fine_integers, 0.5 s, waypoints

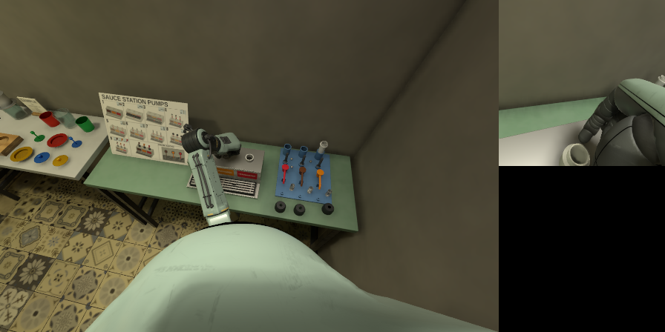R 659 14 139, 20 9 -98, 44 -90 1, 28, tips 19 24 148, 20 89 150, 8 52 88, -13 49 78. Base. Head -8 56. Camera 101 -10 845, 55 -8 -83, -14 -99 0
65897,1375,13915,-29996,-7058,-3384,2778,1914,2376,14847,1973,8904,15028,770,5223,8830,-1350,4885,7837,0,0,0,-1411,9767

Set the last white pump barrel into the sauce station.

65528,-4442,18495,-29998,-7053,-3377,2792,1926,2361,14849,1965,8845,15023,822,5182,8949,-1351,4836,7925,7,0,2,-1406,9767
